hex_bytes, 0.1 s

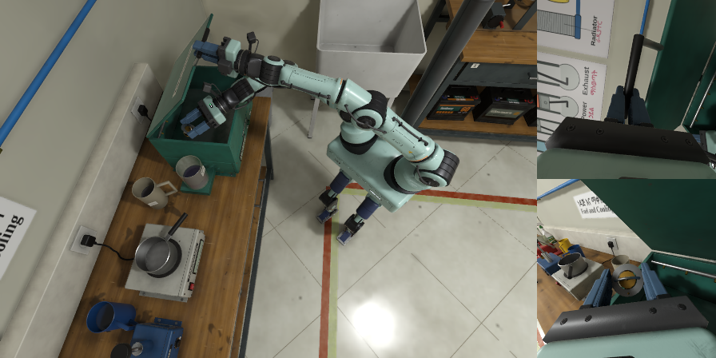R -316 728 554, -84 23 -49, -51 -1 86, 51. L -234 521 677, -94 -13 31, -13 99 2, 13. Camera 993, -5 90 44, 100 6 0

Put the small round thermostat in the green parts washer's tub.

75B8748167F975B7F88FF802800800800801800FEE
